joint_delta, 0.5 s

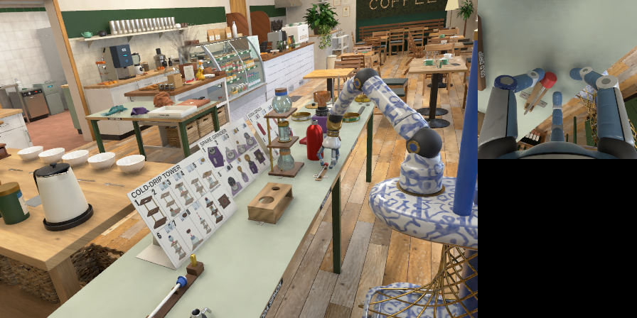R joints 36 48 -10 88 24 49 120, 470 -324 823, 11 15 -98, -99 1 -11, 46, tips 0 -31 147, 27 15 147, -26 15 147. Torso joints 513. Base. Camera 84 1285 1535, 46 -81 -36, -89 -45 -12

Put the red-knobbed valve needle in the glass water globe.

R500500500501500500500490t500499499i493496500m508495500 B500500500
